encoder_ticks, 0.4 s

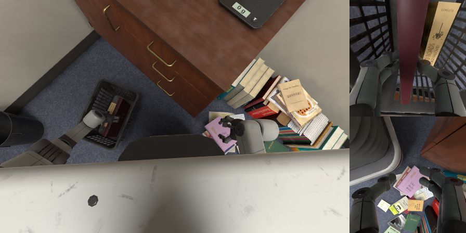R joints -33 0 0 130 17 -75 12, 245 -250 487, 9 29 -95, 96 -28 1, 44, tips 0 -31 145, 12 30 147, -12 30 146. L joints 23 26 -43 26 -91 18 26, 385 386 196, 18 -9 -98, 41 91 -1, 17, tips 0 17 145, 12 -17 146, -12 -17 146. Torso joints 124. Camera 207 -2 1237, 15 -3 -99, -5 -100 2
1668,2047,2047,3531,2247,1196,2186,44,0,-31,145,12,30,147,-12,30,146,2313,2341,1557,2341,1013,2258,2339,17,0,17,145,12,-17,146,-12,-17,146,124

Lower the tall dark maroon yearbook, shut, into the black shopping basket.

1668,2047,2047,3530,2247,1196,2186,44,0,-32,145,12,29,146,-12,29,146,2327,2363,1451,2388,847,2199,2596,2,0,-8,133,12,4,137,-12,7,135,124
